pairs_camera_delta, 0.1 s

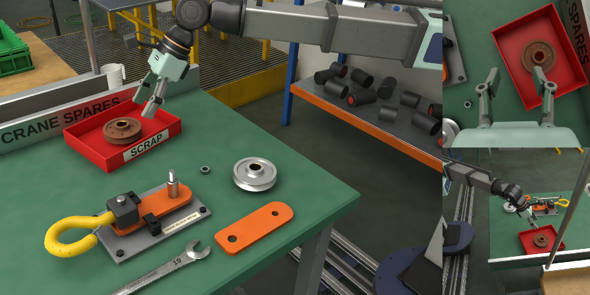R -171 -93 927, -51 81 30, -43 -54 72, 57. Base. Camera 581, 0 -81 -59

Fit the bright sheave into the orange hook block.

position x=+58 y=+17 z=-24 rotation rx=+0.3 ry=-3.2 rz=-3.3 | base forward=+0 left=+0 turn_left=+0.0
